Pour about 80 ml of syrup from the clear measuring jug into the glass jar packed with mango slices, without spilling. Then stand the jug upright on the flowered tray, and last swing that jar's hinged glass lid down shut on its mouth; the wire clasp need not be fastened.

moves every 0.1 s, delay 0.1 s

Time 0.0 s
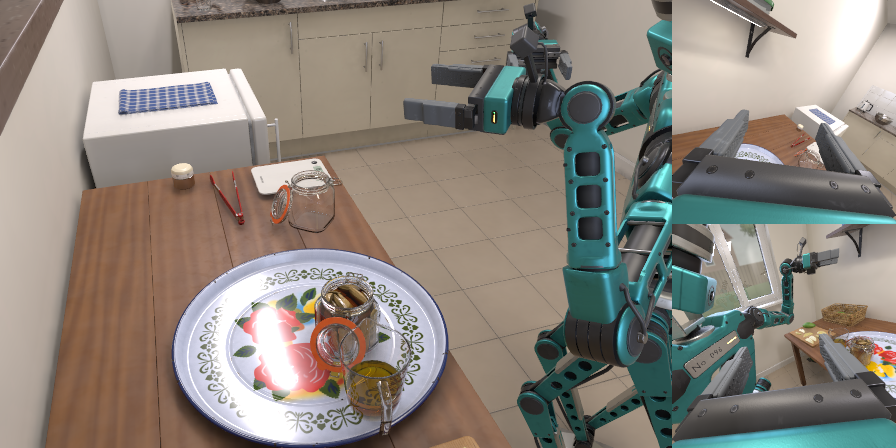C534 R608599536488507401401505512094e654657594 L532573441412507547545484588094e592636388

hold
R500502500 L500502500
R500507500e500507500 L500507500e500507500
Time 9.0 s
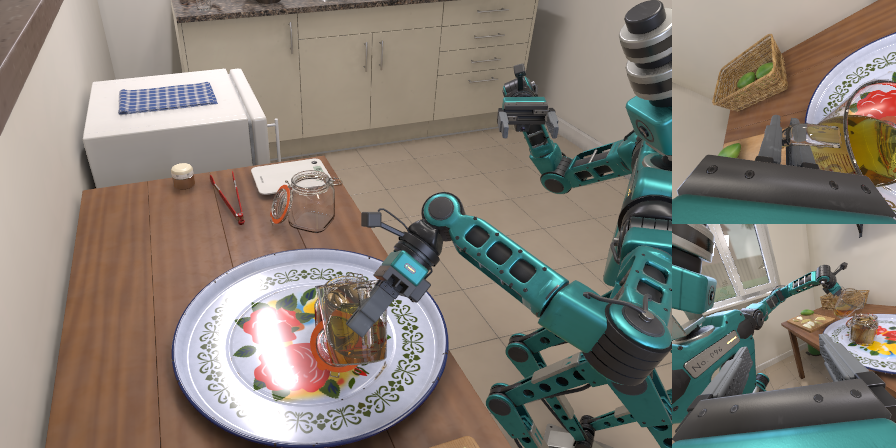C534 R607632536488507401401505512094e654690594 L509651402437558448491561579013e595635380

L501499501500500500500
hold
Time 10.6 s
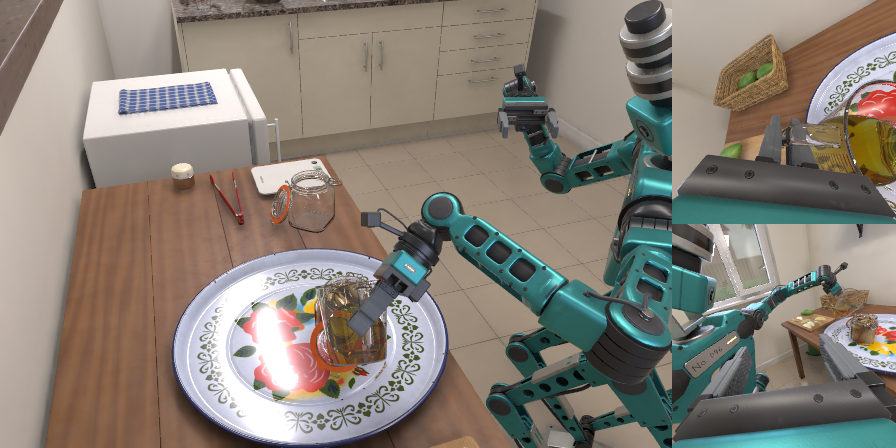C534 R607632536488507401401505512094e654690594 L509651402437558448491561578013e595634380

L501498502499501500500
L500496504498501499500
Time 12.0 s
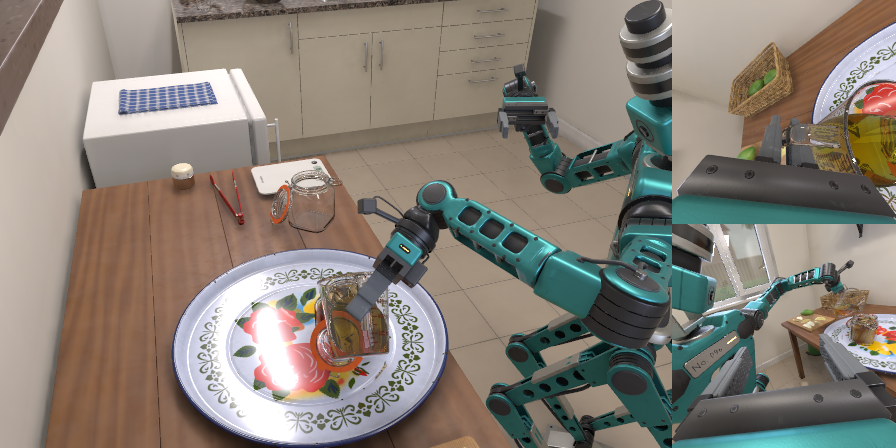C534 R607632536488507401401505512094e654690594 L508647406438553442497572569013e593623384

L500497502499500500500
L500496502
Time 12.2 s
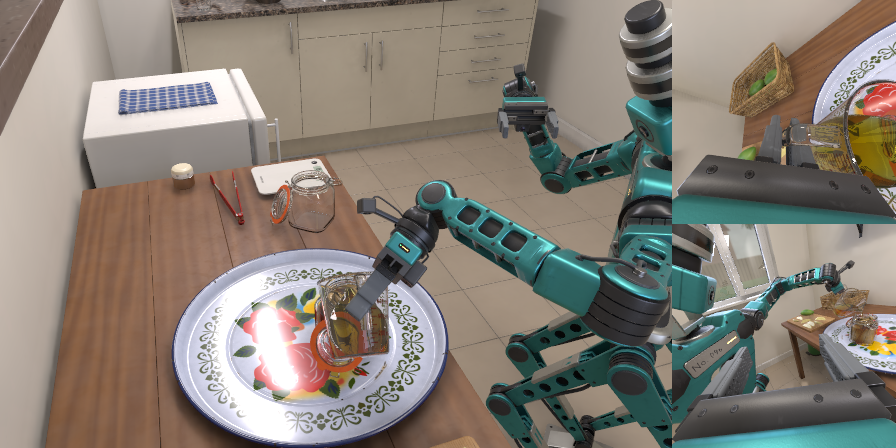C534 R607632536488507401401505512094e654690594 L508647406438552442497573568013e593622385

L501497502499500500500
L500497502
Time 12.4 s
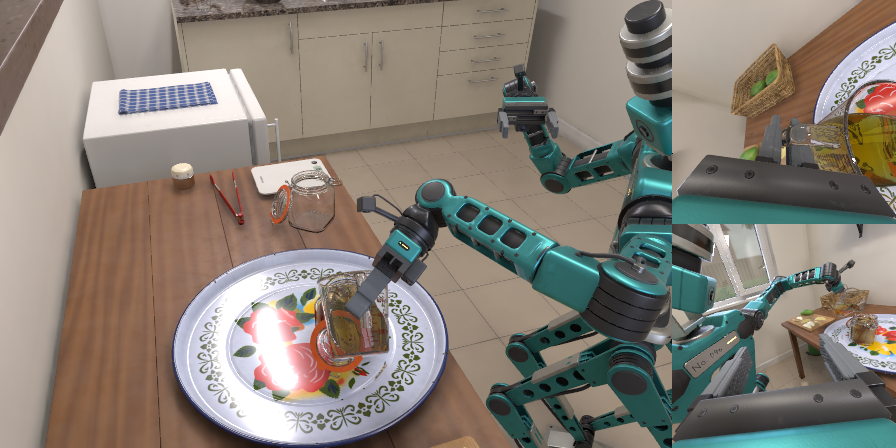C534 R607632536488507401401505512094e654690594 L508646406438551441497574567013e593621385

L500497502499500500500
L500497501499500500500
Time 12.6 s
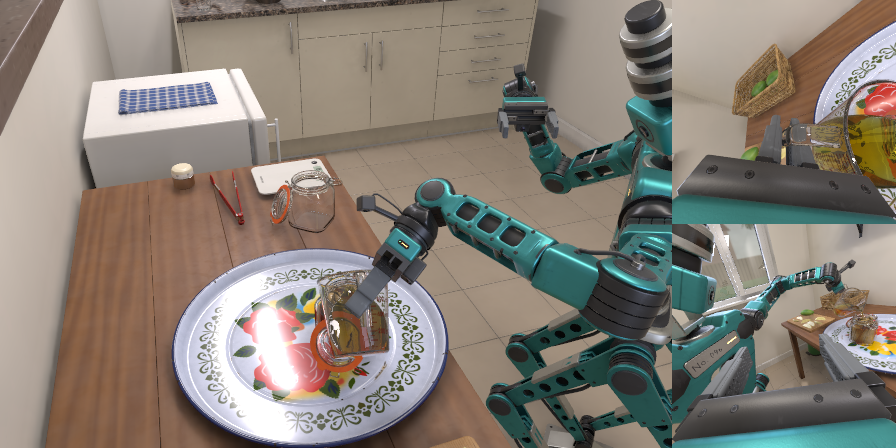C534 R607632536488507401401505512094e654690594 L508646407438551440497575566013e592621386

L501498501499500500500
L501497502499500500500
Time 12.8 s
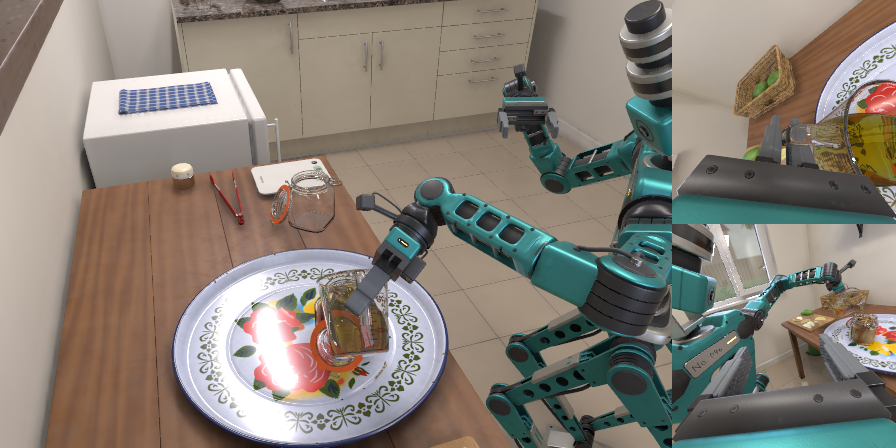C534 R607632536488507401401505512094e654690594 L508646407438550440497576565013e592620386

hold
L500497502499500500500
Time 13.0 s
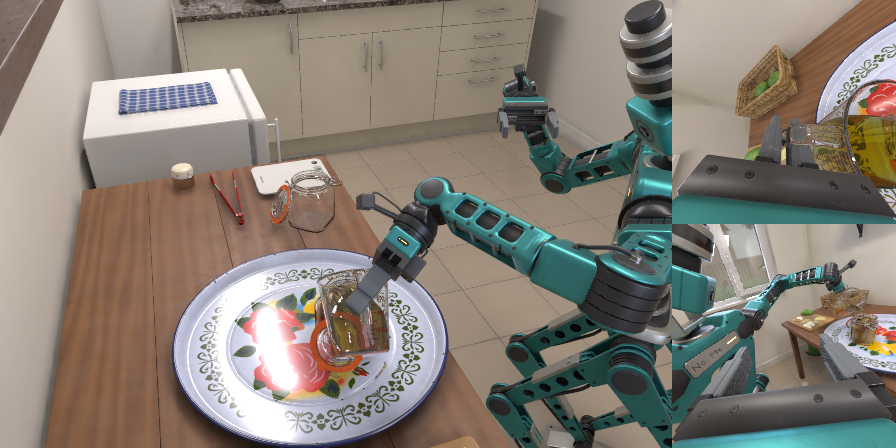C534 R607632536488507401401505512094e654690594 L508645407438549439498577564013e592619387

L500497502
L500496502499500500500
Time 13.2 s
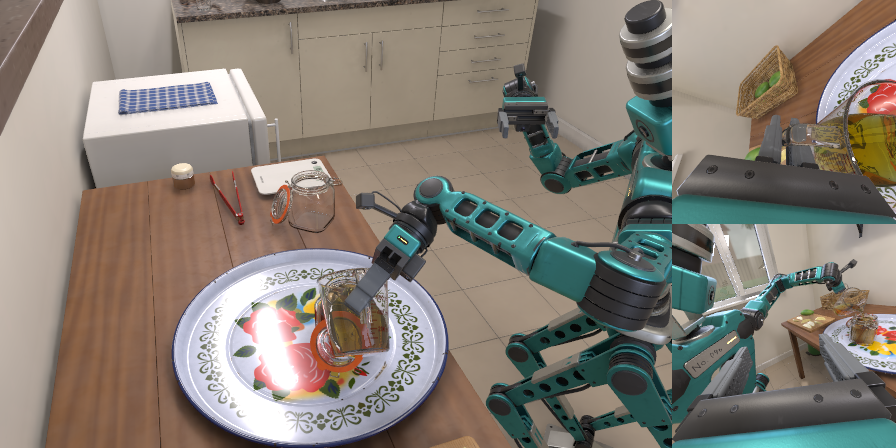C534 R607632536488507401401505512094e654690594 L508645408438549438498577563013e592618387

L500497502
L501498502499500500500
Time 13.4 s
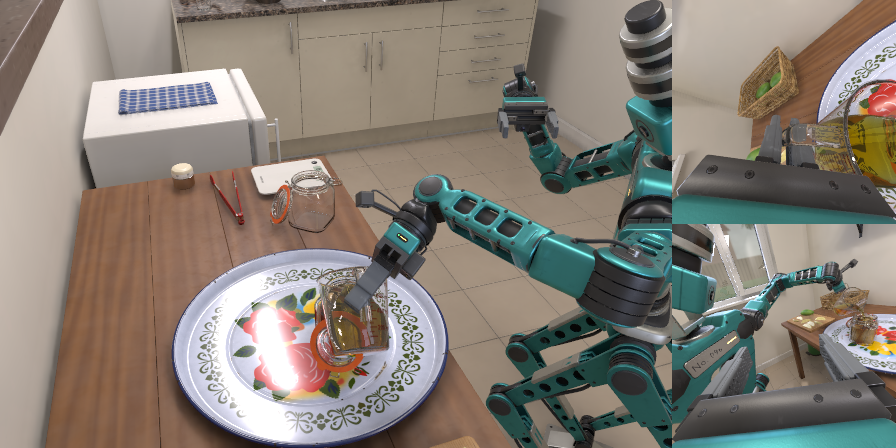C534 R608632536488507401401505512094e654690594 L508644408438548438498578563013e592618388

hold
hold
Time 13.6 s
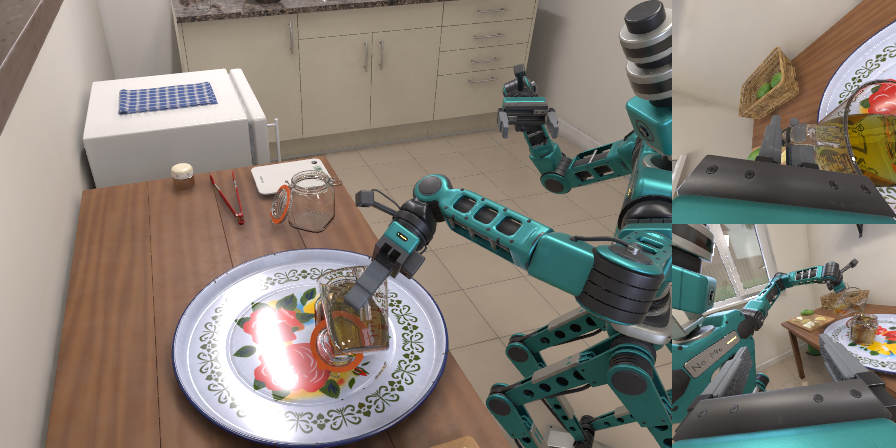C534 R607632536488507401401505512094e654690594 L508644408438548437498579562013e591617388

hold
hold
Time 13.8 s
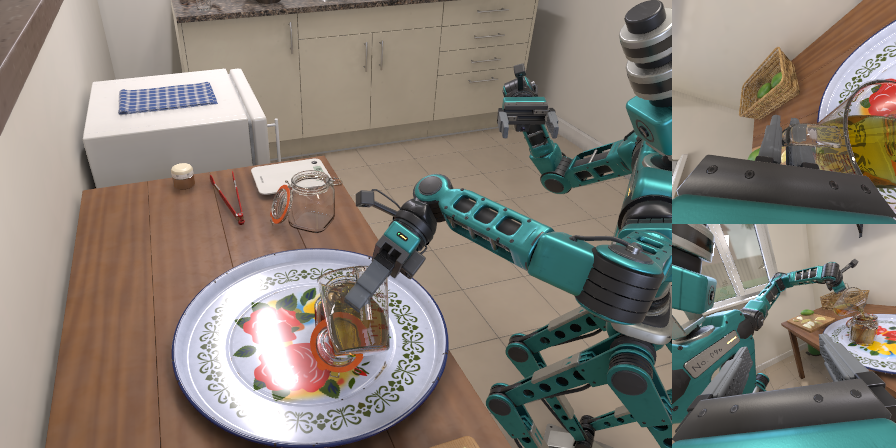C534 R607632536488507401401505512094e654690594 L508644408438548437498579562013e591617388

hold
hold
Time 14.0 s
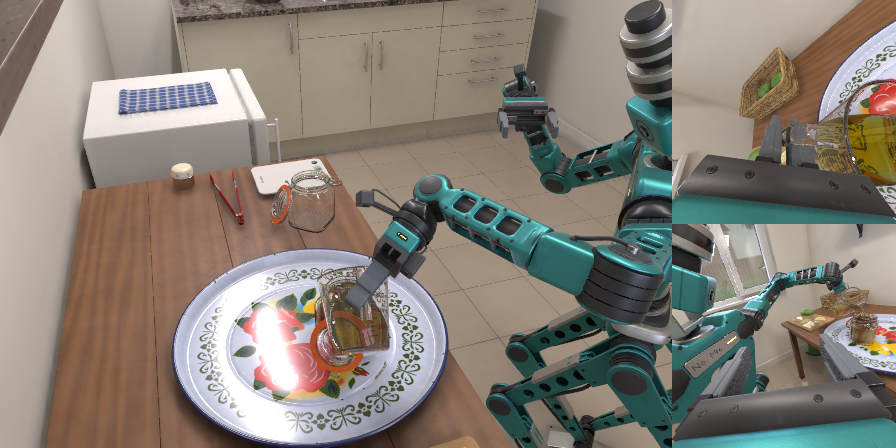C534 R607632536488507401401505512094e654690594 L508644408438548437498579562013e591617388

hold
hold
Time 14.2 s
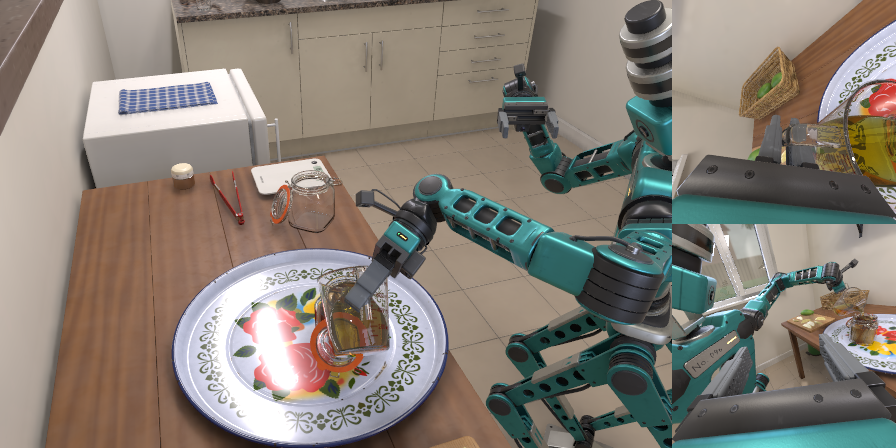C534 R607632536488507401401505512094e654690594 L508644408438548437498579562013e591617388

hold
hold
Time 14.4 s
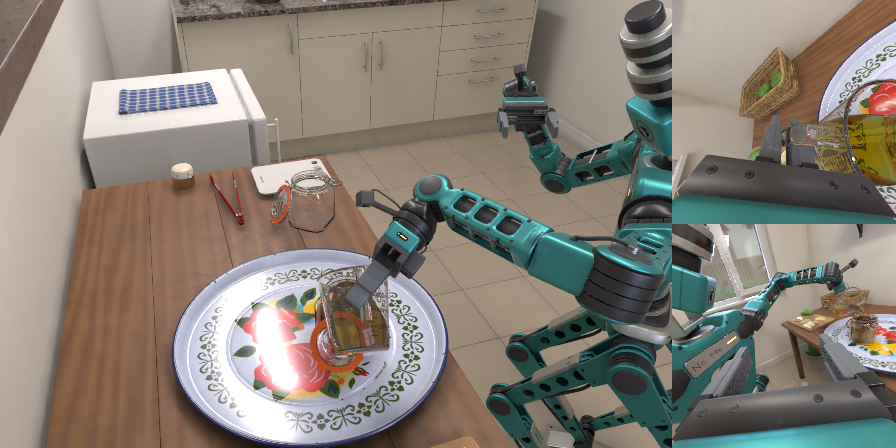C534 R607632536488507401401505512094e654690594 L508644408438548437498579562013e591617388

hold
hold
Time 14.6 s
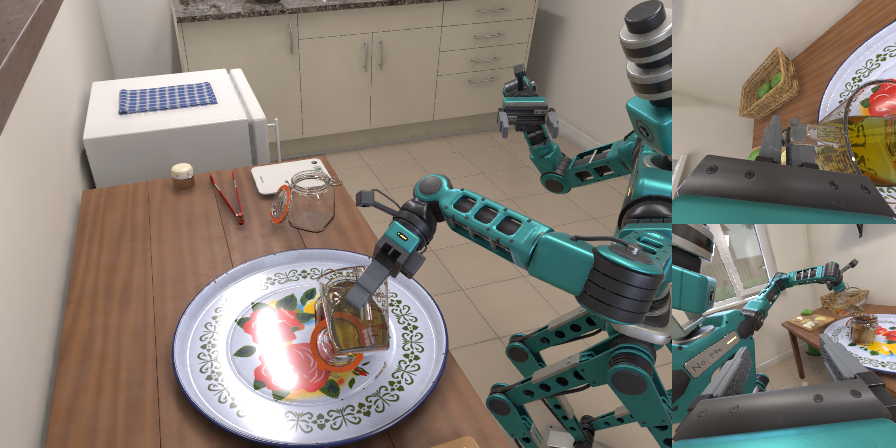C534 R607632536488507401401505512094e654690594 L508644408438548437498579562013e591617388

hold
hold
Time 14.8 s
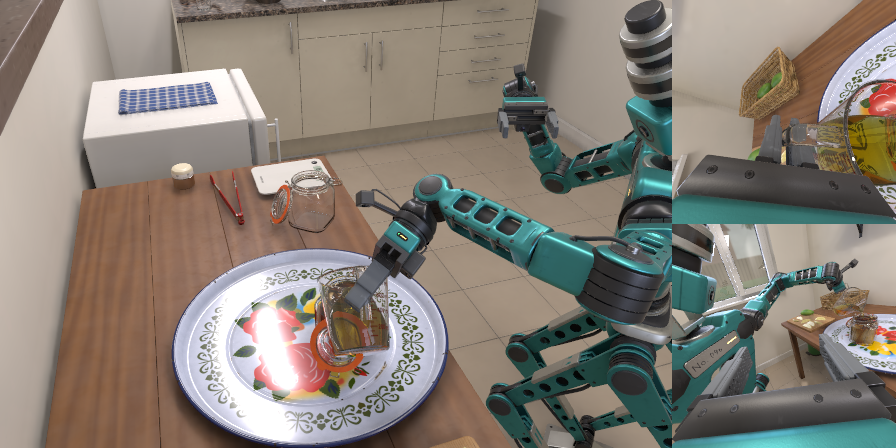C534 R607632536488507401401505512094e654690594 L508644408438548437498579562013e591617388

hold
hold
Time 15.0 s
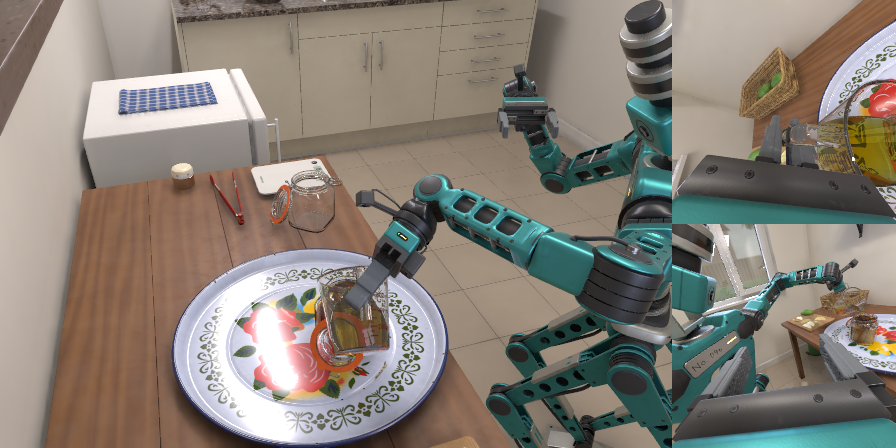C534 R607632536488507401401505512094e654690594 L508644408438548437498579562013e591617388

hold
hold
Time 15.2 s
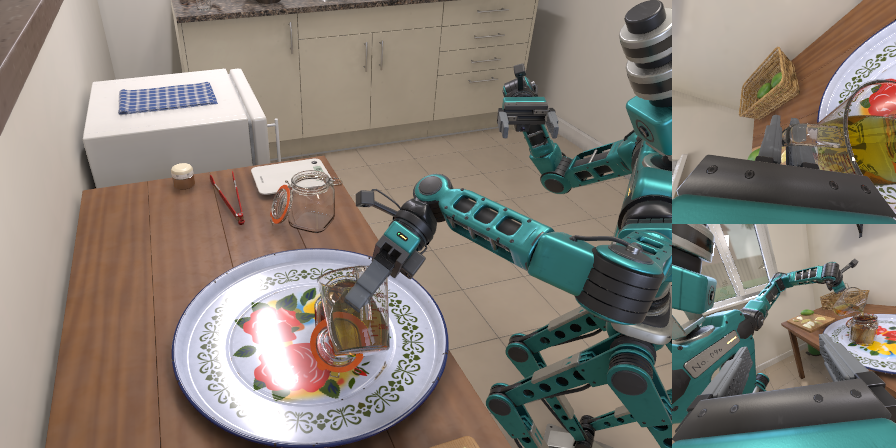C534 R607632536488507401401505512094e654690594 L508644408438548437498579562013e591617388

hold
L500502497504500500500
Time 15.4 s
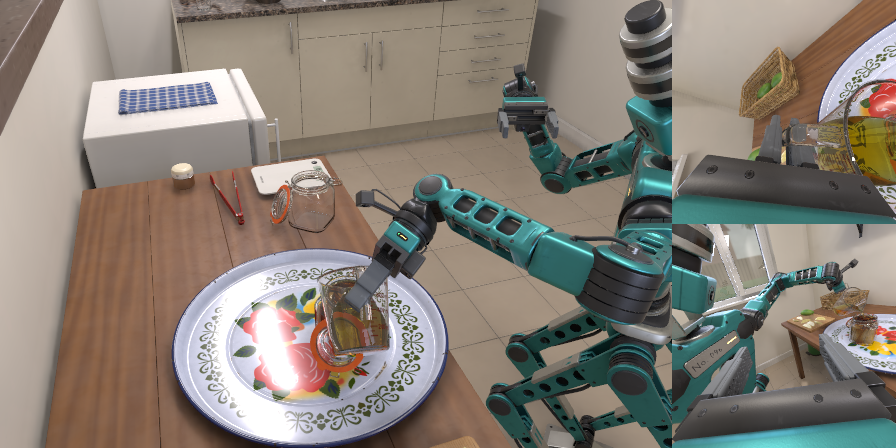C534 R608632536488507401401505512094e654690594 L508644408438548437498579562013e591617388

L501505494508500501500
L502508492509500502500
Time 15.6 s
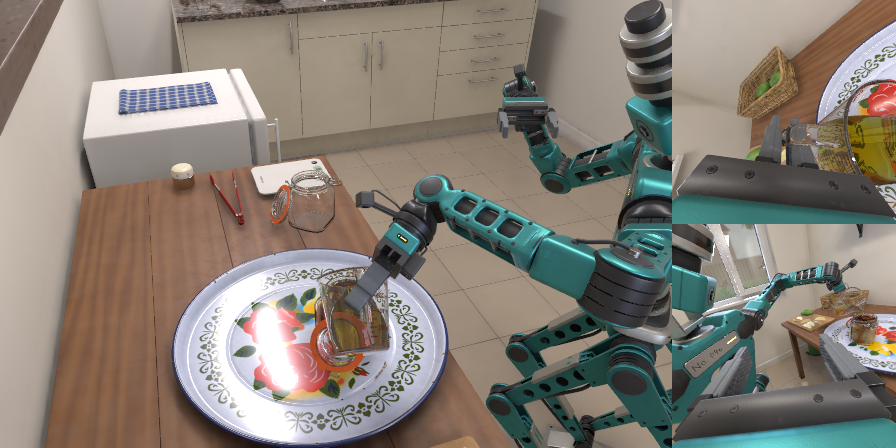C534 R608632536488507401401505512094e654690594 L508645407438550439498576565013e592618387

L501508492510500502500
L499508491511499502500
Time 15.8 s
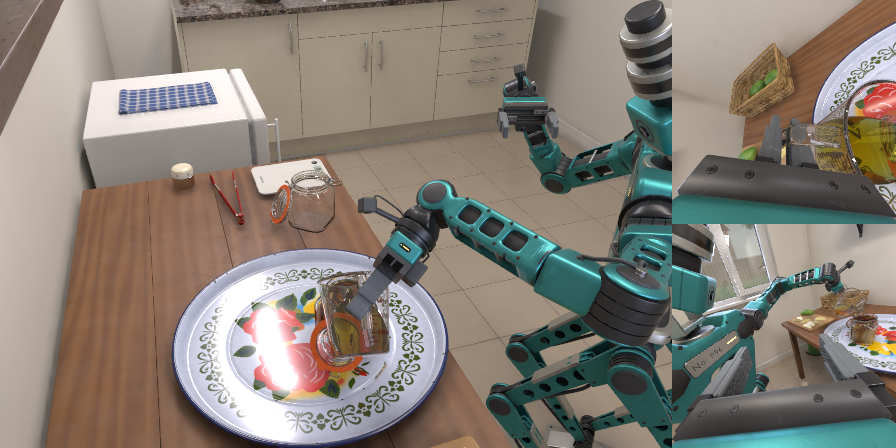C534 R608632536488507401401505512094e654690594 L508647406437553443497572570013e593622385

L497508489512498502500
L492510488513496503500
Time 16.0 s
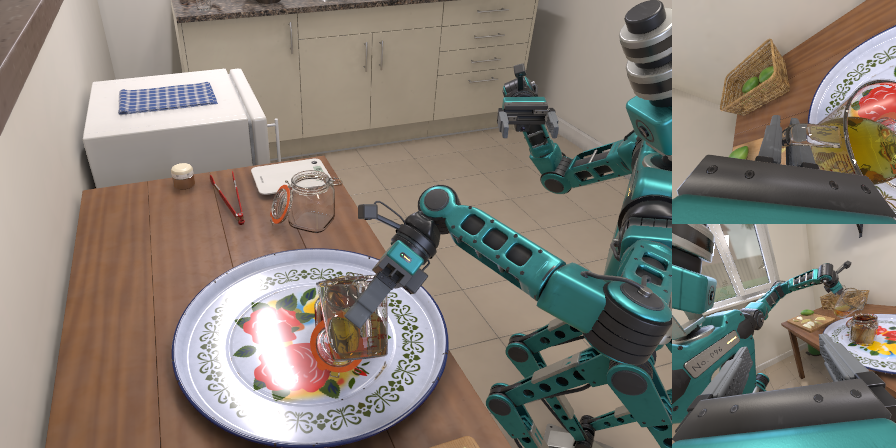C534 R608632536488507401401505512094e654690594 L508649403437557447495565576013e594628382

L485511488515494503500
L480512489515493504500
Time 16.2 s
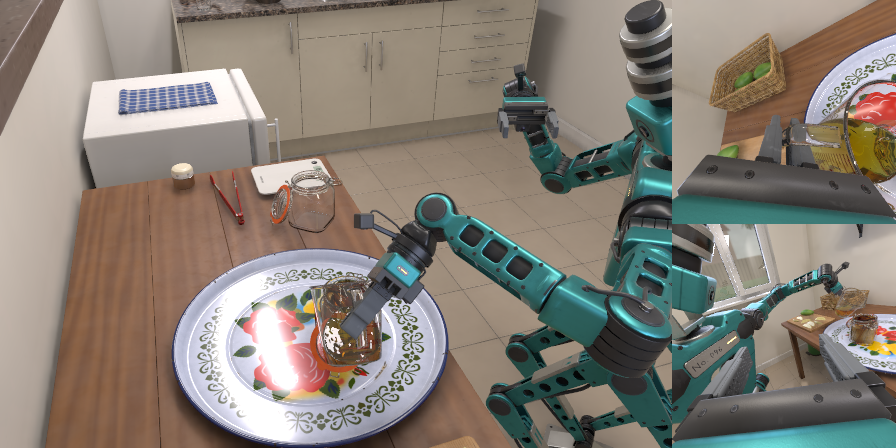C534 R608632536488507401401505512094e654690594 L505652400438561451491557582013e595632381

L477513490515492504500
L476514490515491504500
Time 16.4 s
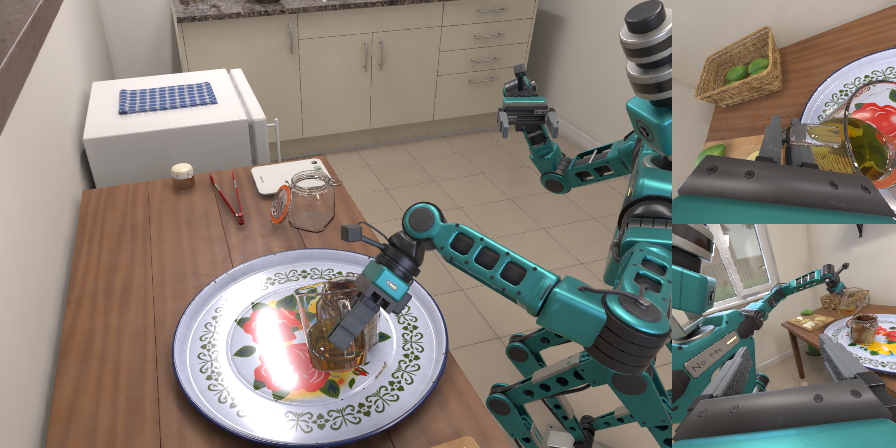C534 R608632536488507401401505512094e654690594 L501655398439564454484547587013e594631381

L475513491515491504500
L476515494514491505500
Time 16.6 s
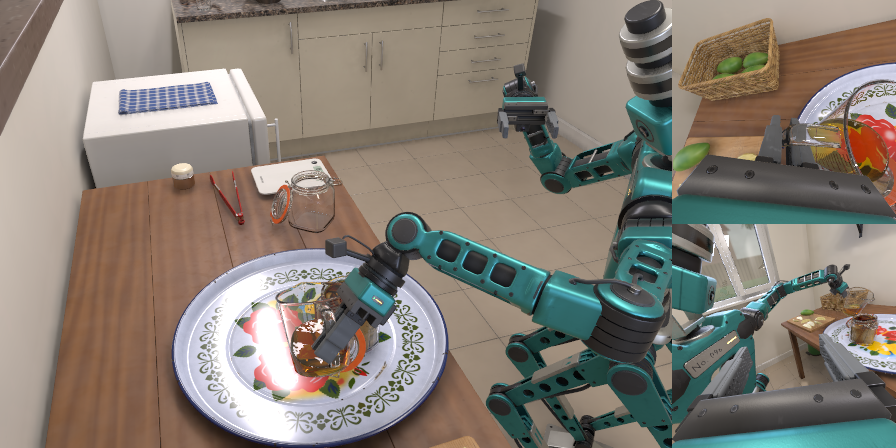C534 R608632536488507401401505512094e654690594 L495658395440568457477537590013e593628383

L477519498514491506500
L478524505513490506500
